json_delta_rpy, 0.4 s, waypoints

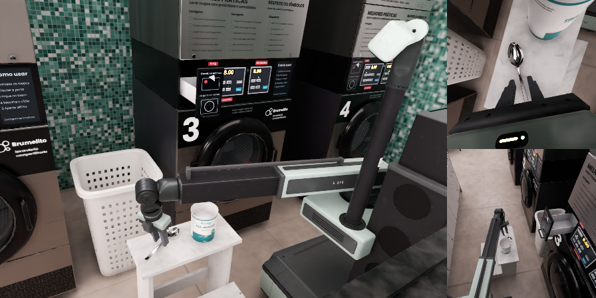R 303 747 531, 13 -23 -96, -87 -49 0, 31. Camera -522 1054 1331, 75 -50 -43, -52 -85 8

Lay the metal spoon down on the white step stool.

{"arm": {"position": {"x": -0.1, "y": 0.0, "z": 57.6}}}
